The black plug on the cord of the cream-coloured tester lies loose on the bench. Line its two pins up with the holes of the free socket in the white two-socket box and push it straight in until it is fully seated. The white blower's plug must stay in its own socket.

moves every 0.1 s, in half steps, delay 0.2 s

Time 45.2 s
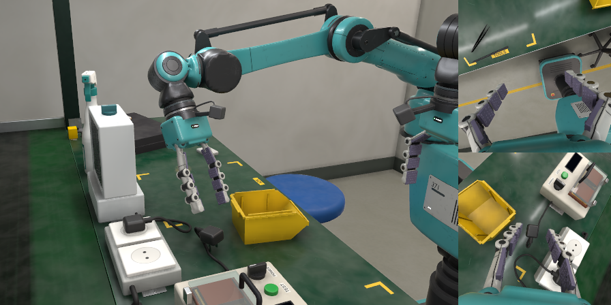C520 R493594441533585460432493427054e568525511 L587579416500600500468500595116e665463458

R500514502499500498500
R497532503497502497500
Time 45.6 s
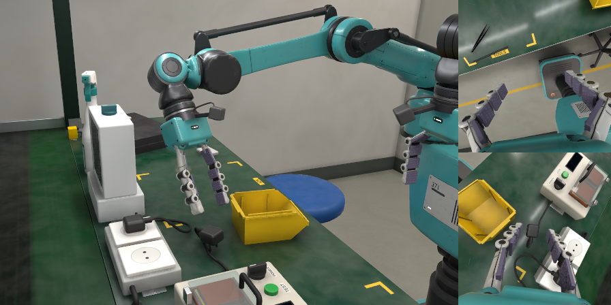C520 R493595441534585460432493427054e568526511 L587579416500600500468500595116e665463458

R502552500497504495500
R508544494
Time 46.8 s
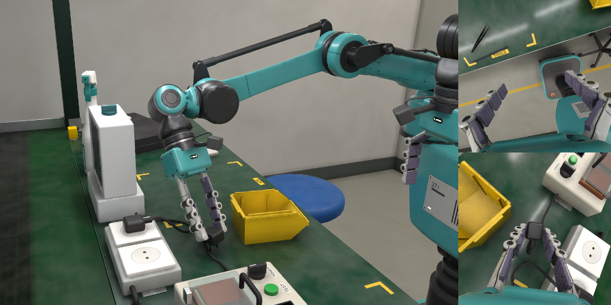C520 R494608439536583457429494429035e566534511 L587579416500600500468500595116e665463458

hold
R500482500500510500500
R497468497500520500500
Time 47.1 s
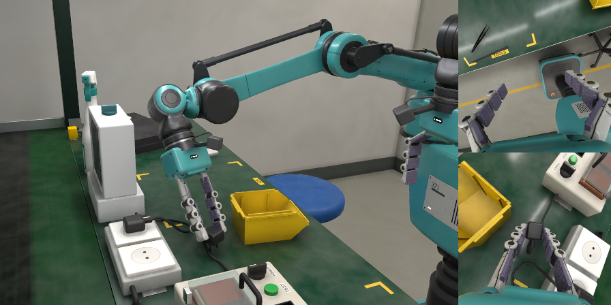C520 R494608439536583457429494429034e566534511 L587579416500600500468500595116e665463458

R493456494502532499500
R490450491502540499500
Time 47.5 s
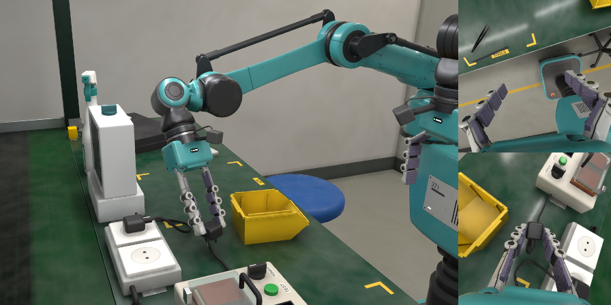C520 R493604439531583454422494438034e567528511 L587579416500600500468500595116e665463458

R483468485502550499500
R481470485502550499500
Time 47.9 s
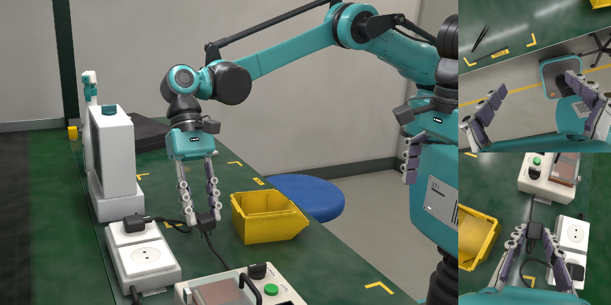C520 R490599436519584448408496460034e571518512 L587579416500600500468500595116e665463458

R482474483505550497500
R482476483504550499500
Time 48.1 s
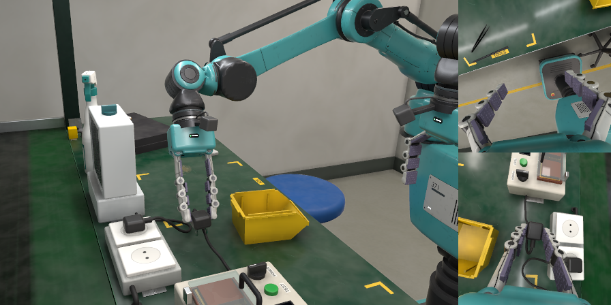C520 R489597435513584447404498473034e572514512 L587579416500600500468500595116e665463458

R479482484502550499500
R478488482502550499500
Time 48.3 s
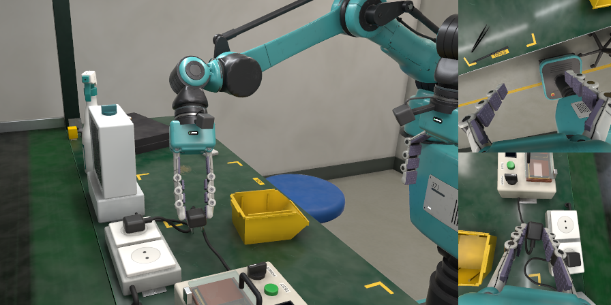C520 R487595433506585447401499487034e574511512 L587579416500600500468500595116e665463458

R478492482502550499500
R478494480502550499500
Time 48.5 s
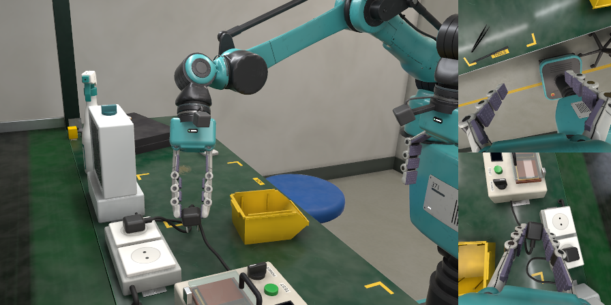C520 R485594432499585447400499500034e576509512 L587579416500600500468500595116e665463458

R478494482502550499500
R478496482502550499500
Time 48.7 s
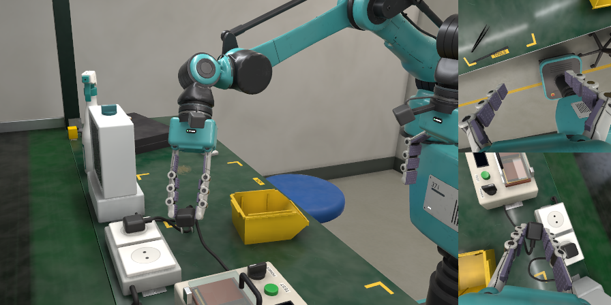C520 R484594431494585448401500511034e577507511 L587579416500600500468500595116e665463458

R478496482502550499500
R478496480502550499500
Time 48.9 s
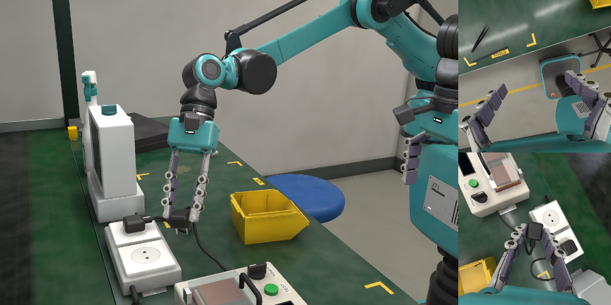C520 R481594429486586451404501528034e578507510 L587579416500600500468500595116e665463458

R478496482502550499500
R478496480502550499500
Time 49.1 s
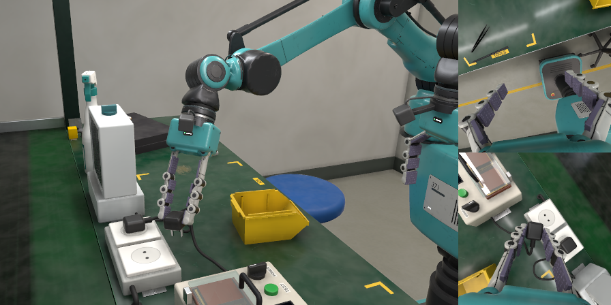C520 R479594427480586454409501541034e579506508 L587579416500600500468500595116e665463458

R478496482503550497500
R478496482502550499500
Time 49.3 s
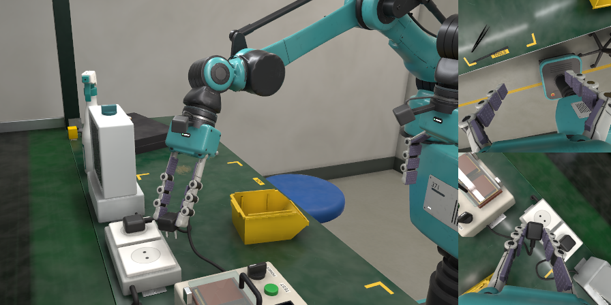C520 R478594425475587458415501553034e580507507 L587579416500600500468500595116e665463458

R478496482504552499500
R478498482504552499500
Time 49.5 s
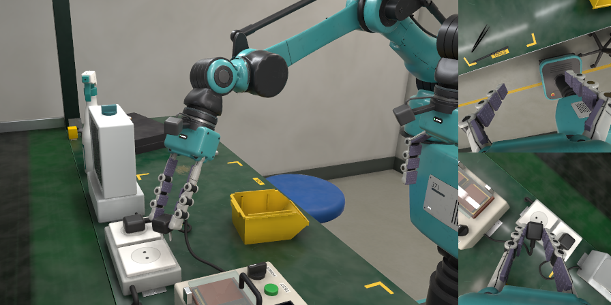C520 R476594424470588462423501564034e580508505 L587579416500600500468500595116e665463458

R476502480502552499500
R475506477502550499500
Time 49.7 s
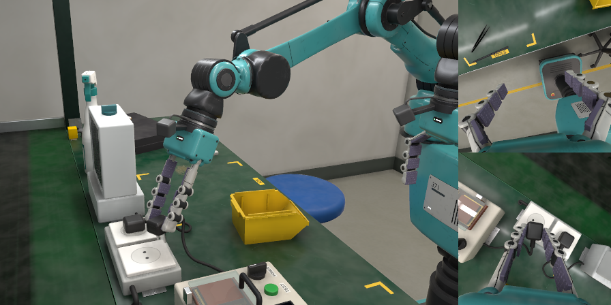C520 R474594422466588468433501574034e580510502 L587579415500600500468500595116e665463458

R476506480502542499500
R482506483502534499500
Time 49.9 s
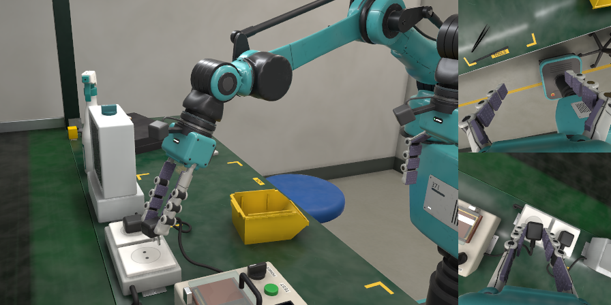C520 R472594421462589474444500583034e580514500 L587579415500600500468500595116e665463458

R488502491500522500500
R495500497
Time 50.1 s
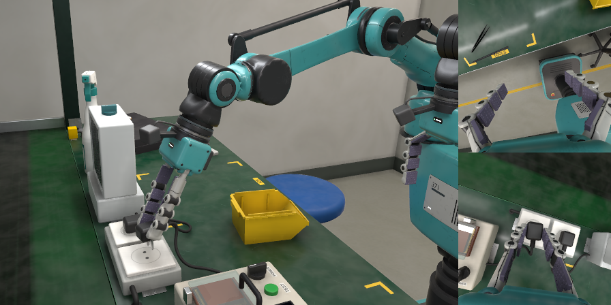C520 R470595419460590479454500589034e579519497 L587579415500600500468500595116e665463458

R498498500500506502500
hold
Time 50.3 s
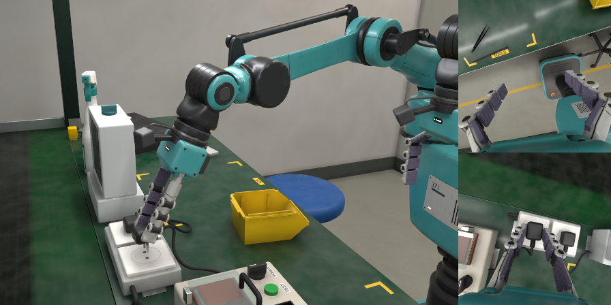C520 R468595418459590482459500591034e579525495 L587579415500600500468500595116e665463458

hold
hold
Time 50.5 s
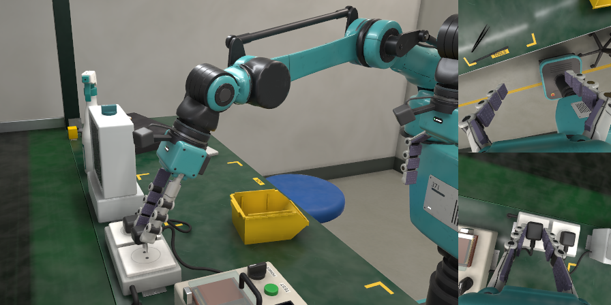C520 R468596418459589483460500592034e578525495 L587579416500600500468500595116e665463458

hold
R503498503500502500500
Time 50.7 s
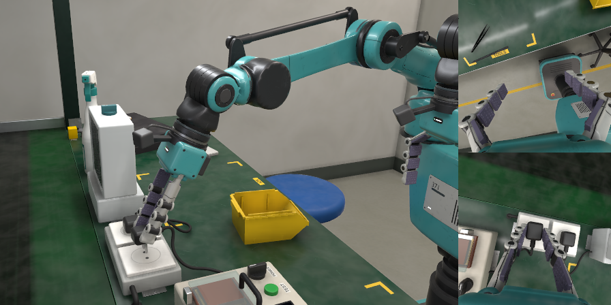C520 R468596417459589483461499592034e578526494 L587579415500600500468500595116e665463458

R504500501503504503500
R506504501507508506500
R506506500510510511500
R506508501510510511500
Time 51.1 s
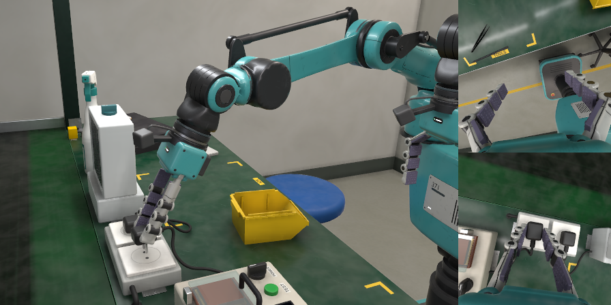C520 R468596418458589484461499592034e579526494 L587579415500600500468500595116e665463458

R504510501508508508500
R504512501505506505500
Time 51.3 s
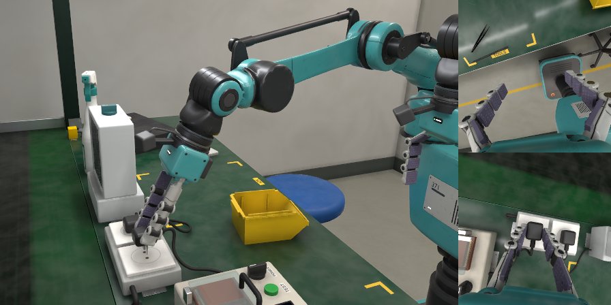C520 R469596417456589487463496593034e579526493 L587579415500600500468500595116e665463458

R502512500
R501512502
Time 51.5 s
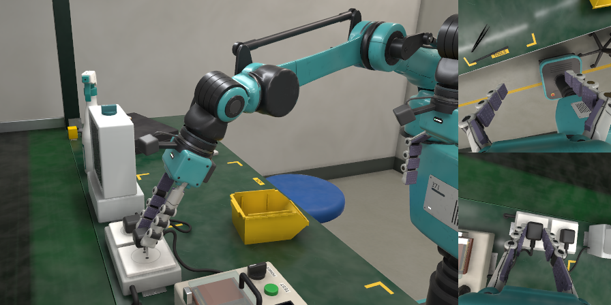C520 R469597417453588491466492594034e580527492 L587579415500600500468500595116e665463458

R501512502
R502514500
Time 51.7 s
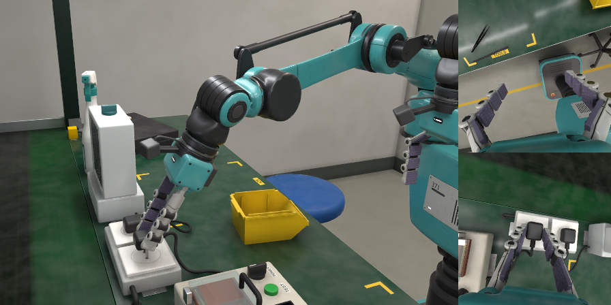C520 R469598417453588492467491594034e580528491 L587579415500600500468500595116e665463458

R502514500
R502516500
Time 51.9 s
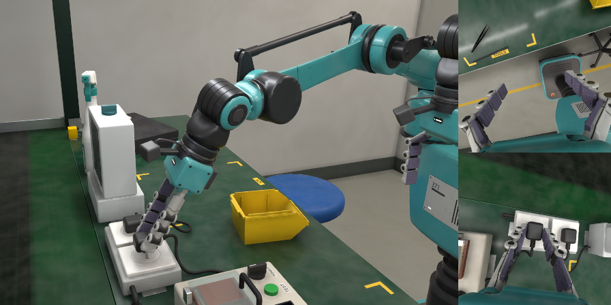C520 R469600417452588492467490594034e580528491 L587579415500600500468500595116e665463458

R502520500
R501520502
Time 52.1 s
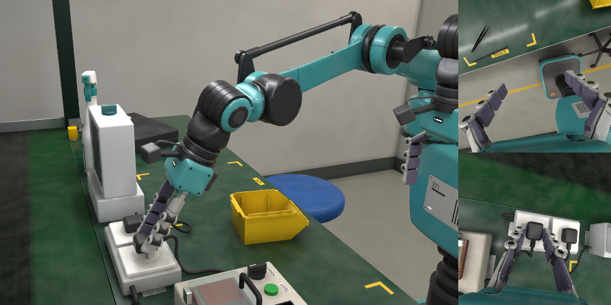C520 R469600417452587492467490594034e580528491 L587579416500600500468500595116e665463458

R500522502
R500522502
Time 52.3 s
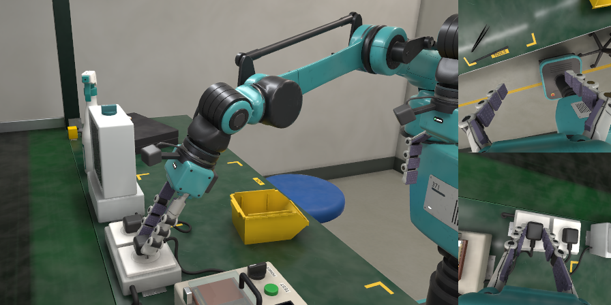C520 R469601417452587492467490594034e580529491 L587579416500600500468500595116e665463458

R500528502
R500530502
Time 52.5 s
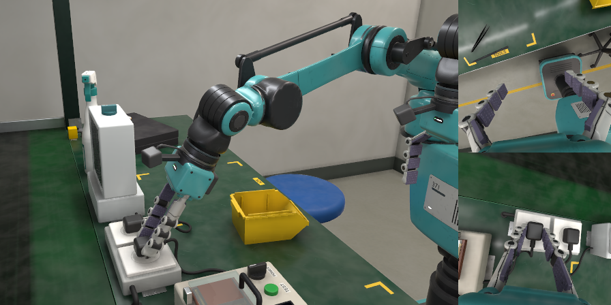C520 R469602417452587492466490594034e580529491 L587579416500600500468500595116e665463458

R500534502
R500536502
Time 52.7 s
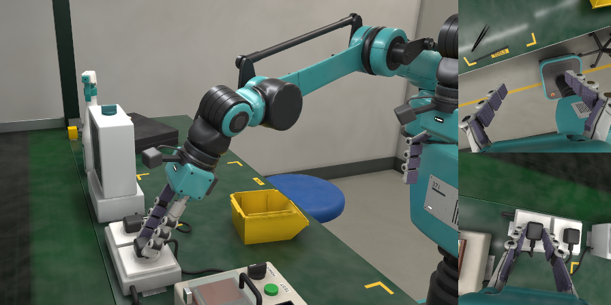C520 R469602417452587492466490593034e580529491 L587579416500600500468500595116e665463458

R500500502500502498500
hold
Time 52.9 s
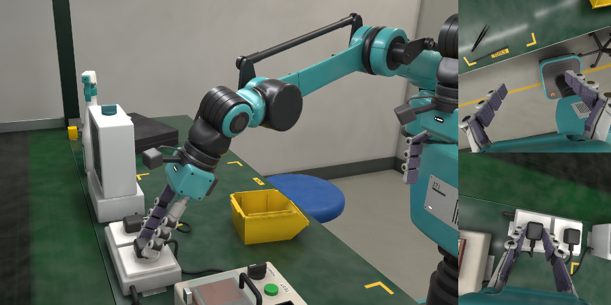C520 R469602417451587491466490593034e580529491 L587579416500600500468500595116e665463458

hold
hold
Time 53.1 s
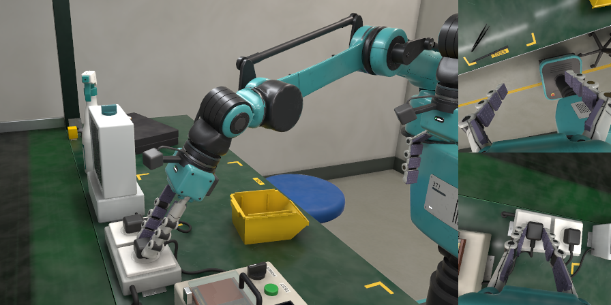C520 R469602417451587491466490593034e580529491 L587579416500600500468500595116e665463458

hold
hold
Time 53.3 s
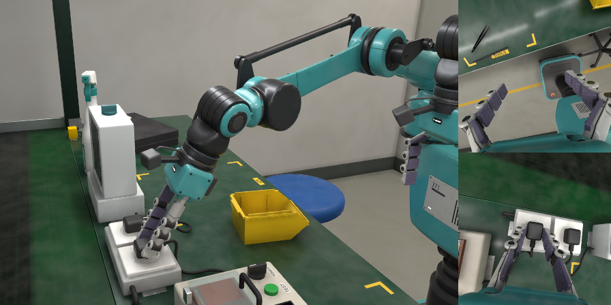C520 R469602417452588492466490593034e580529491 L587579415500600500468500595116e665463458

R501500502500504500500
R501502502
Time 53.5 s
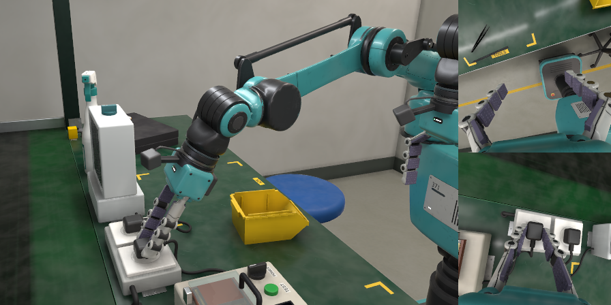C520 R469602417452588492466490593034e580529491 L587579415500600500468500595116e665463458

R501506502
R501510502
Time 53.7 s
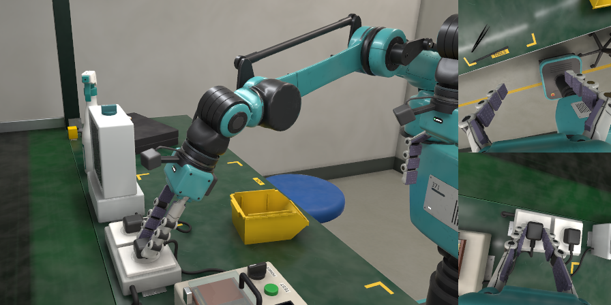C520 R469602417452588492466490594034e580529491 L587579415500600500468500595116e665463458

R501514502
R501520502
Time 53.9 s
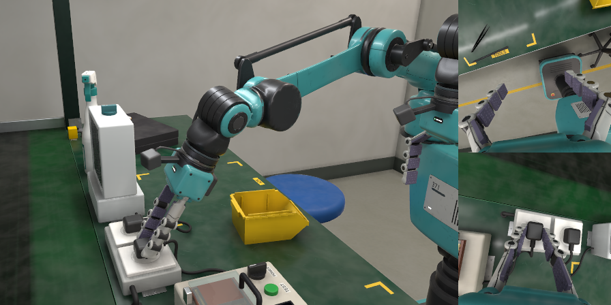C520 R469602417452587492466490594034e580530491 L587579415500600500468500595116e665463458

R501524502
R501528502
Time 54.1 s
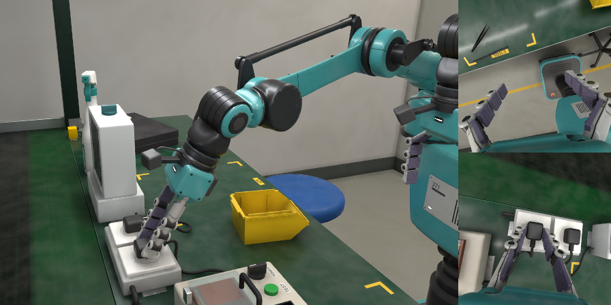C520 R469602417452587492466490594034e580530491 L587579416500600500468500595116e665463458

R500532502
R500538502
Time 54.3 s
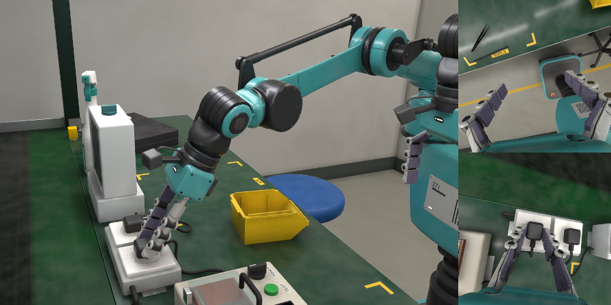C520 R469602417451587492466490593034e580529491 L587579416500600500468500595116e665463458

R500542502
R498500500500500500500
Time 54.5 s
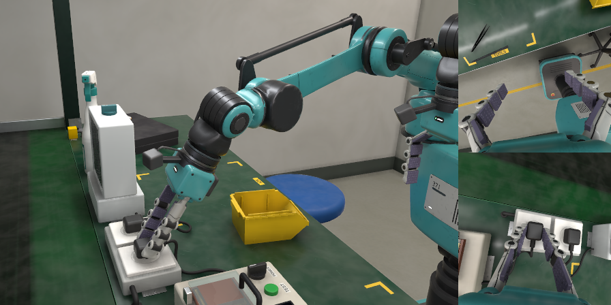C520 R469602417451587491466490593034e580529491 L587579416500600500468500595116e665463458

R500498502500502498500
hold
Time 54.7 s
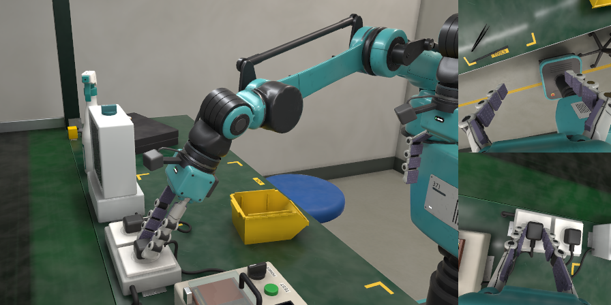C520 R469603417451587491465490593034e580530491 L587579416500600500468500595116e665463458

hold
hold
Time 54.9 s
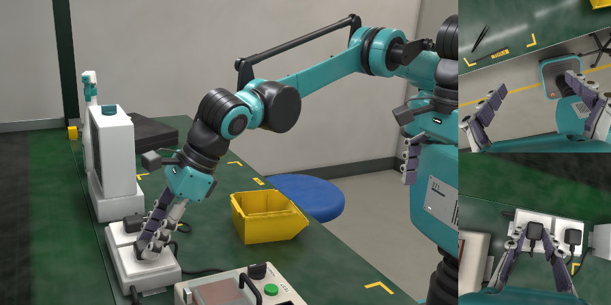C520 R469603417452587492466490593034e580529491 L587579415500600500468500595116e665463458

hold
R501492502500504500500
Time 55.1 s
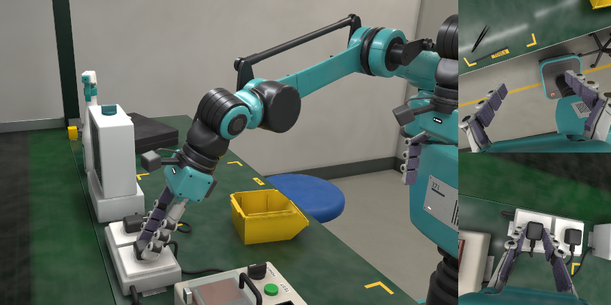C520 R469603417452587492466490593034e580529491 L587579415500600500468500595116e665463458

R501490502
R501488502
R501488502498504501500
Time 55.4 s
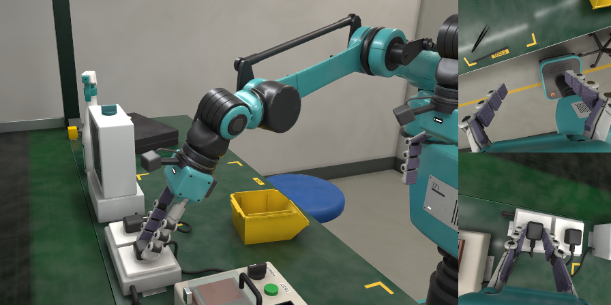C520 R469603417452588492466490593034e580529491 L587579415500600500468500595116e665463458

hold
hold
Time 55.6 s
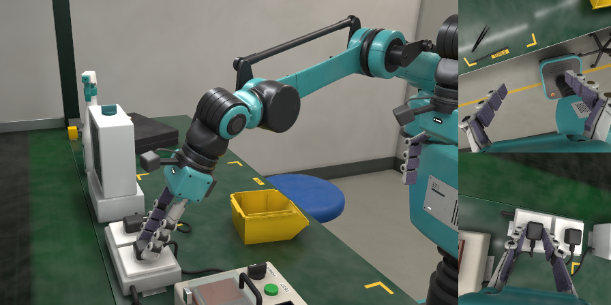C520 R469603417453588493466490593034e580530491 L587579415500600500468500595116e665463458

hold
R501492502500504502528
R503492503
R507482504500504500500
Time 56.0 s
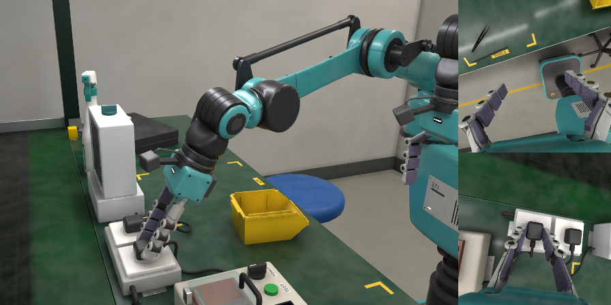C520 R469603417453588492466490594034e580530491 L587579415500600500468500595116e665463458

R513466505
R523448506
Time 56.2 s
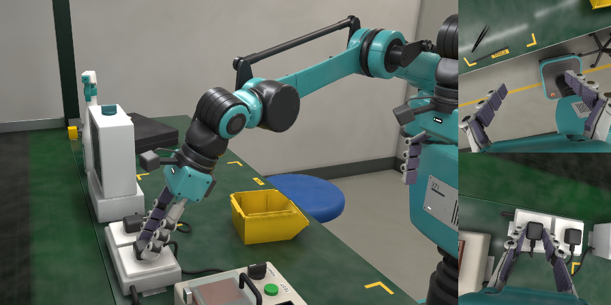C520 R469603417453588492467490594041e580530491 L587579415500600500468500595116e665463458

R531432508
R542414513
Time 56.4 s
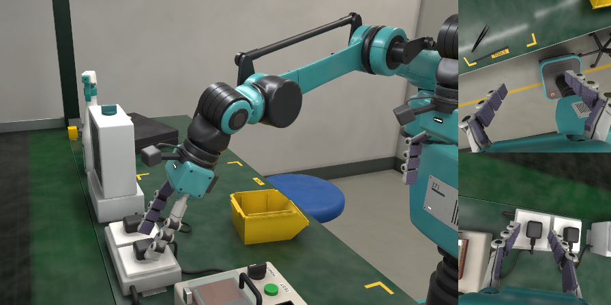C520 R470600417453588493468490594062e580528491 L587579415500600500468500595116e665463458

R552404515
R550408515
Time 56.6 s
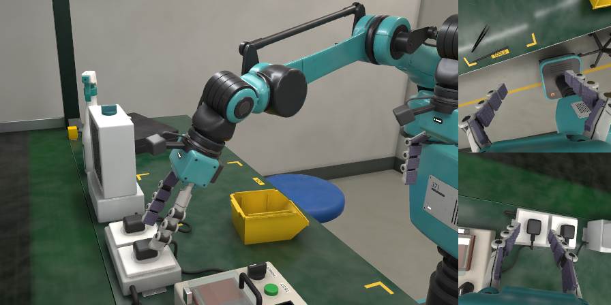C520 R472595418453588493468490594062e582523492 L587579415500600500468500595116e665463458

R544424513
R529450509
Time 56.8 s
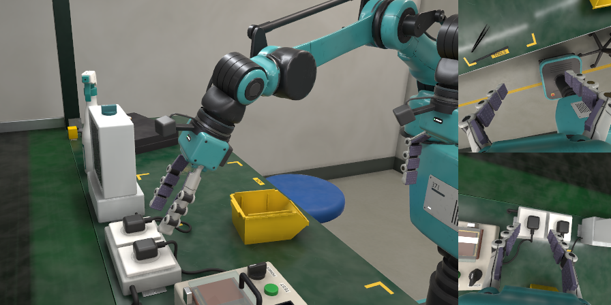C520 R476587419453588493468490594062e585515493 L587579415500600500468500595116e665463458

hold
hold
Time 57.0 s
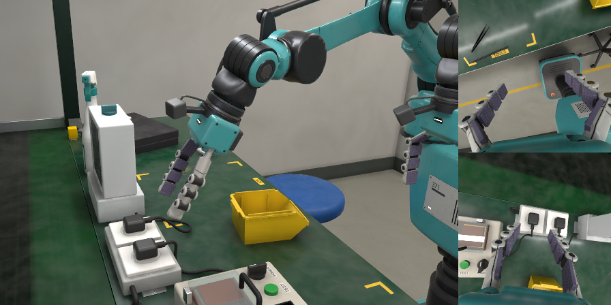C520 R480582420453588493468490594062e588508495 L587579415500600500468500595116e665463458

hold
hold
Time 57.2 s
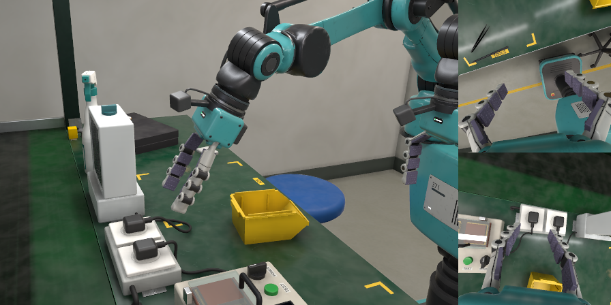C520 R481580420453588493468490594062e589506495 L587579415500600500468500595116e665463458

hold
hold
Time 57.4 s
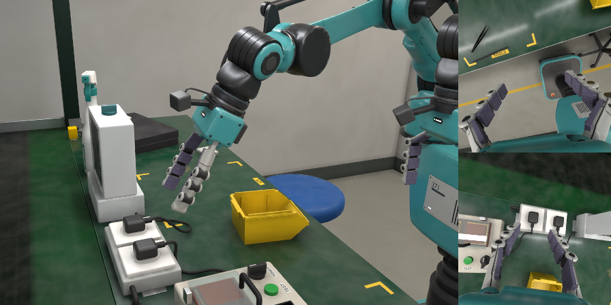C520 R481580420453588493468490594062e589506496 L587579415500600500468500595116e665463458

hold
hold
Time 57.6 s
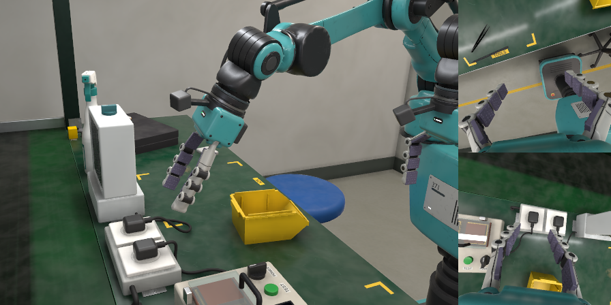C520 R481580420453588493468490594062e589506496 L587579415500600500468500595116e665463458

hold
hold
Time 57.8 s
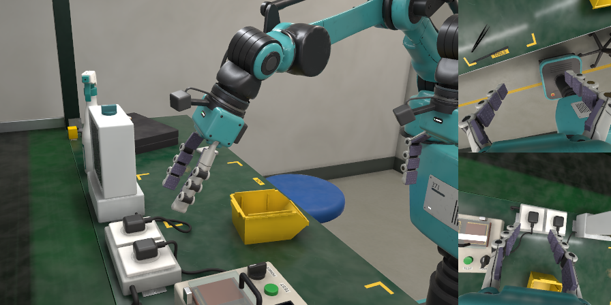C520 R481580420453588493468490594062e589506496 L587579415500600500468500595116e665463458

hold
hold
